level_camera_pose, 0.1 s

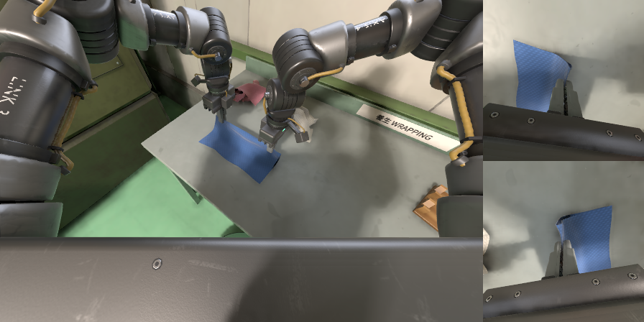R 101 442 329, 0 100 -1, -63 0 -78, 2. L -75 443 470, 0 100 0, 63 0 78, 2. Base. Head 0 58. Camera 514, 0 85 53, 100 0 0
R525611332500600499437500422002 L481611368500600500563500578002 B500500500 E500500

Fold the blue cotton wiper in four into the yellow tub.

R527614335500600500437500422000 L484614371500600500563500578004
